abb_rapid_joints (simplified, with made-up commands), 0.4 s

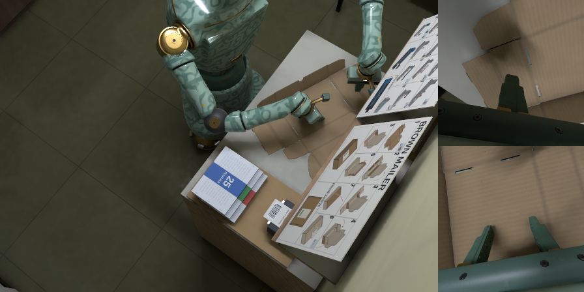R joints 78 11 -65 83 97 -89 8, 559 74 18, 7 51 -86, 99 -14 0, 59. L joints 117 38 -106 83 132 -100 32, 596 238 72, -1 0 -100, -66 -75 0, 0. Torso joints 206. Base. Camera 1003 -632 1725, -31 18 -93, 61 79 -5
T_ROB_R: MoveAbsJ [78.3,10.5,-65.1,83.4,97.3,-89.4,7.6], v10, fine, tool0;
T_ROB_R: g_MoveTo 58.9;
T_ROB_L: MoveAbsJ [116.8,37.8,-106.5,82.6,131.9,-99.9,32.0], v10, fine, tool0;
T_ROB_L: g_MoveTo 0.0;
Set_torso [206.1];
Set_base [0.0,0.0,0.0];

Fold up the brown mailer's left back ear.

T_ROB_R: MoveAbsJ [77.6,10.0,-65.6,82.6,96.3,-89.0,6.9], v20, fine, tool0;
T_ROB_R: g_MoveTo 60.0;
T_ROB_L: MoveAbsJ [110.8,28.8,-109.1,54.9,131.7,-97.1,43.4], v300, fine, tool0;
